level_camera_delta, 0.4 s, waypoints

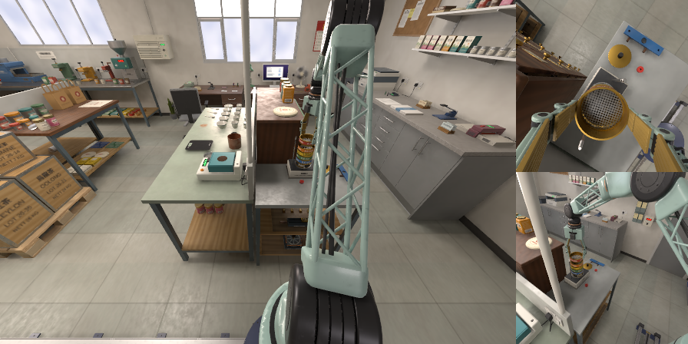R 322 519 996, 0 100 0, 43 0 -90, 104. Base. Camera 805, 0 63 78, 100 0 0

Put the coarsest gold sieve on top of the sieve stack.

R500520500500500500490 B500500500
